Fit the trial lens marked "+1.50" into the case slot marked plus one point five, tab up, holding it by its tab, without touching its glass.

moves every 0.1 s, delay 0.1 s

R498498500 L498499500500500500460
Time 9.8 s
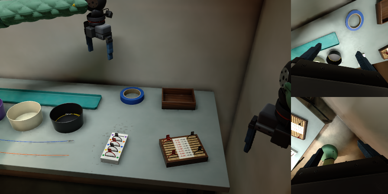C535 R571612349500600500576500434110e544576227 L453614493500600500576500435110e328578478

L499499496500501500460
L501500490500504500460
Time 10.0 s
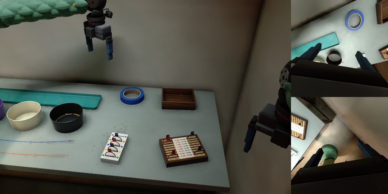C535 R571612349500600500576500434110e544576227 L453614493500600500576500434110e328578478

L503502481500507500460
L504504473500509499460
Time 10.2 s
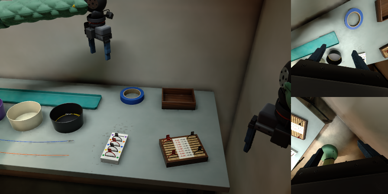C535 R571612349500600500576500434110e544576227 L454615489499600500572500430064e329578478

L506506465500512499460
L507509459500515500473e514502501
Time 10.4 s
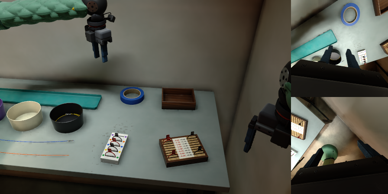C535 R571612349500600500576500434110e544576227 L455616484500600500568500426033e329578478

L509511453500517500500e517502501
L509511451500518500500e519502501
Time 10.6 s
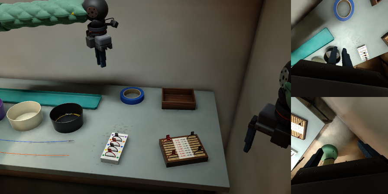C535 R571612349500600500576500434110e544576227 L457618474500600501558500419016e330578478

L509512451499518500500e521503501
L509512452499517500500
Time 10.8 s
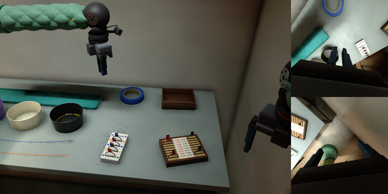C535 R571612349500600500576500434110e544576227 L459621463500600501546501411016e333578478

L509513452500517500500
L509515451500518500500
